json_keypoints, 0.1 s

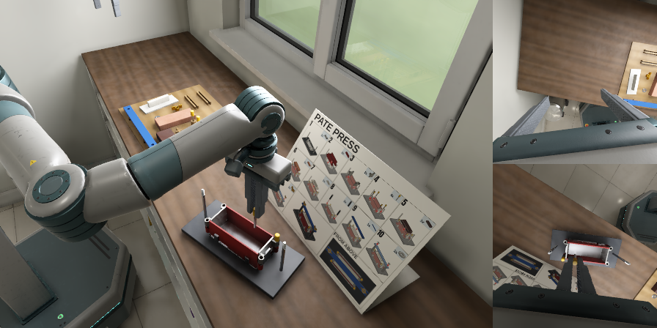R 325 -807 193, 1 1 -100, -2 100 1, 11. L 675 256 292, 0 0 -100, 0 -100 0, 128. Base. Camera -72 -1119 795, 56 48 -68, 65 -76 0
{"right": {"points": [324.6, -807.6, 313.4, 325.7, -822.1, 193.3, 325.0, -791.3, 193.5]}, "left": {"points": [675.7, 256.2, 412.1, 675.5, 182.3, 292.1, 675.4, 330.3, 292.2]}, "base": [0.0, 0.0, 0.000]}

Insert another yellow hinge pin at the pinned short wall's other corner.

{"right": {"points": [301.7, -845.0, 291.8, 302.3, -855.5, 171.9, 301.9, -835.5, 171.8]}, "left": {"points": [675.7, 256.4, 411.9, 675.7, 182.5, 291.9, 675.5, 330.5, 291.9]}}
